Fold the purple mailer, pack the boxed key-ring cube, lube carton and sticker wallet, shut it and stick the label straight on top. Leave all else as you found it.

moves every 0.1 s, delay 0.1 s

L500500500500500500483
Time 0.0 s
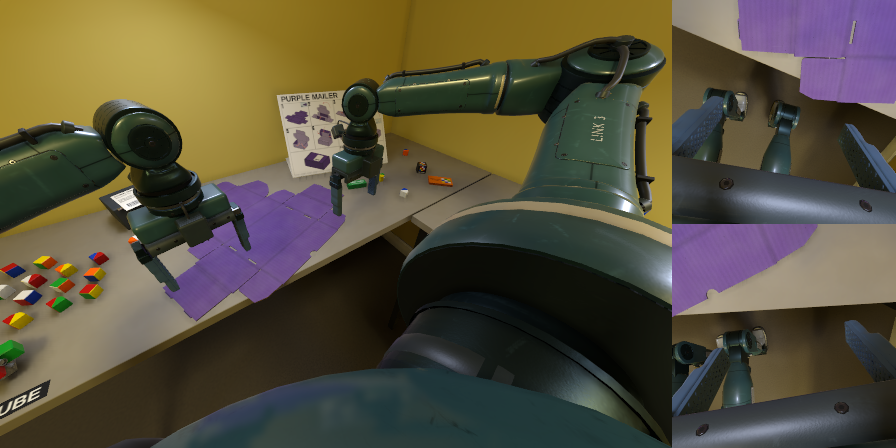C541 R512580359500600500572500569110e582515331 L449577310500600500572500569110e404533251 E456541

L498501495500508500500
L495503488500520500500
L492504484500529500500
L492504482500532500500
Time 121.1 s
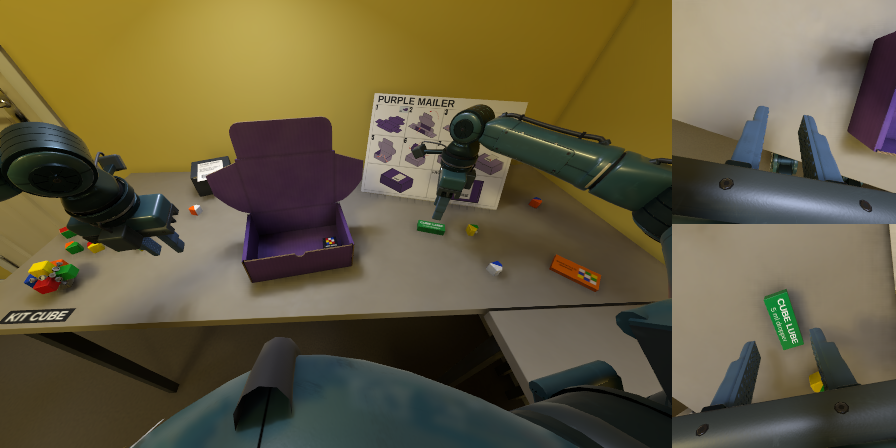C543 R567596361500600500538500593048e611545301 L422582319495596526598500519030e373524250 E487543

R501532500500492500500
R501526500500495500500
R500522500
R500518500
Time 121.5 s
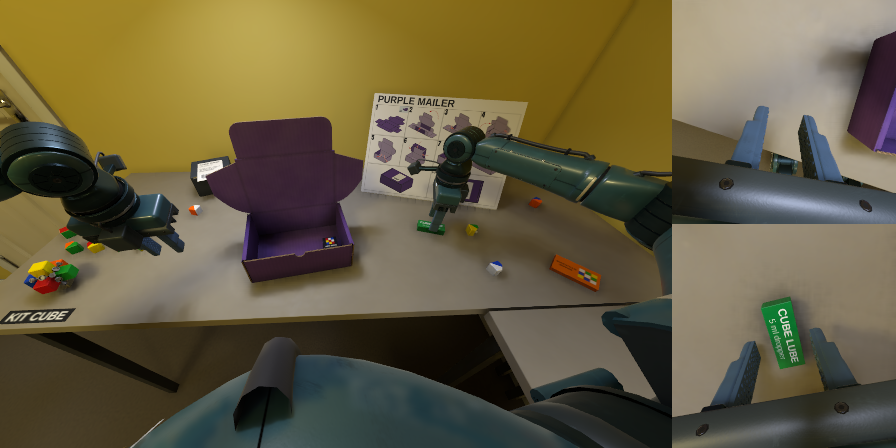C543 R567608360500600500529500596048e611549301 L422582319495596526598500519030e373524250 E487543

R500511500
R500504500
hold
hold
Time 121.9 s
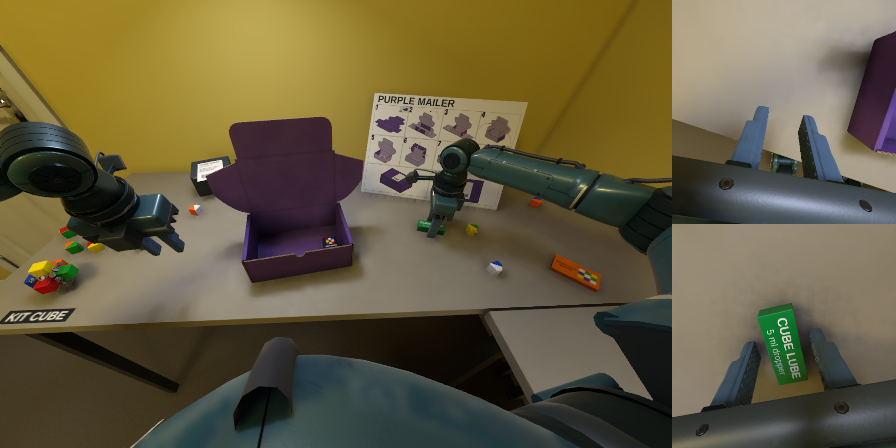C543 R567612360500600500529500596048e611550301 L422582319495596526598500519030e373524250 E487543

R500500500500500500476
hold
hold
hold
hold
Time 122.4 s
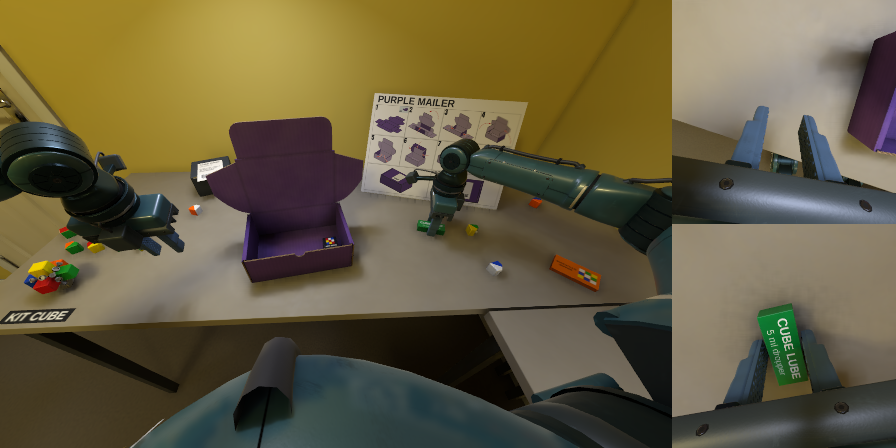C543 R567612360500600500529500596028e611550301 L422582319495596526598500519030e373524250 E487543

hold
hold
R500500500500500500496
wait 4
R500477500
R499455500
R496443500500501500500e500482502
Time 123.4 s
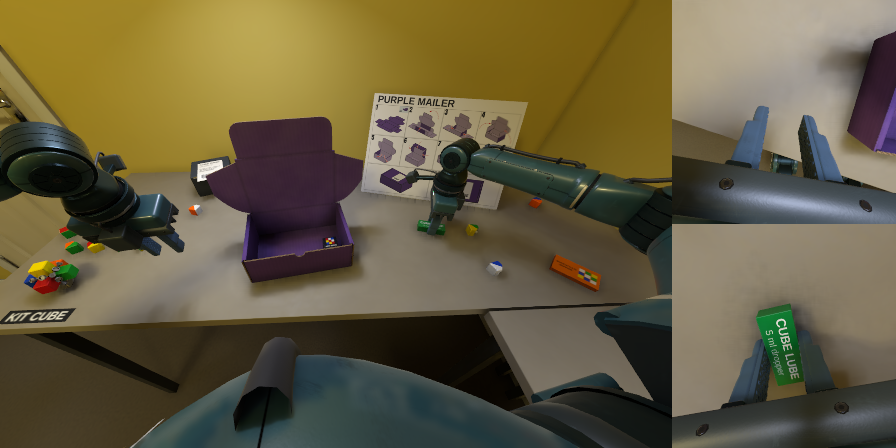C543 R567607361500600500529500596027e611547300 L422582319495596526598500519030e373524250 E487543

R490448498500503499500e496481506
R474461495500509500500
R457476491500516500500
R446489489500520500500
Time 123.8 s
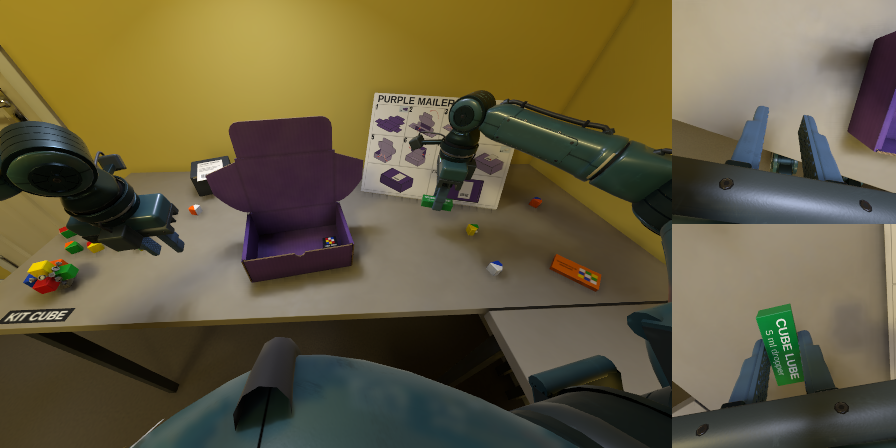C543 R560587359500600500538500593027e607541305 L422582319495596526598500519030e373524250 E487543

R442497487500521500500
R442501485500522500500
R443501483500522500500e470498520
R444500480500522501500
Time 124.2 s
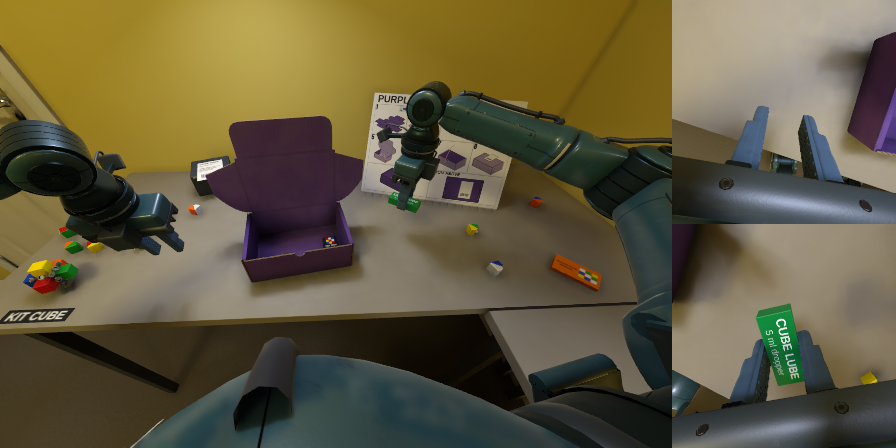C543 R536586354501600500564499577027e595541314 L422582319495596526598500519030e373524250 E487543

R444500479501522501500
R443500482501523501500
R442500488500523501500
R442500498500523501500
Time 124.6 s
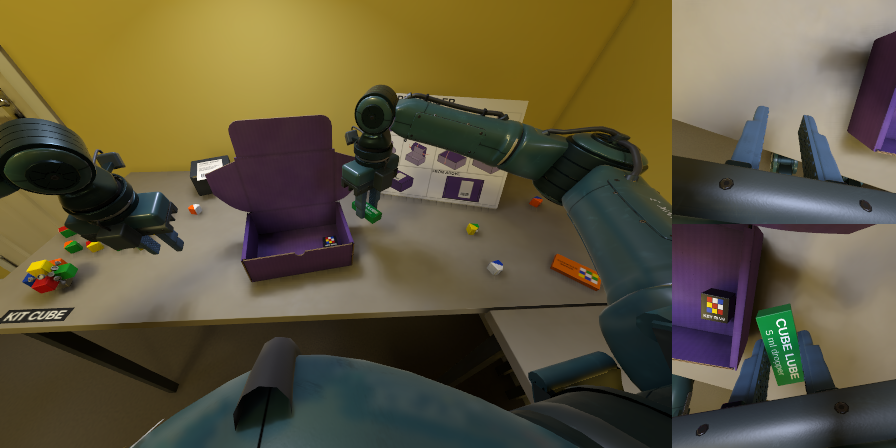C543 R512585346501600500585499553027e578541321 L422581319495596526598500519030e373524250 E487543

R442501506500522500500e446496512
R446506510501520500500e448496507
R454510510501517500500
R473509506501510501500 L500500500
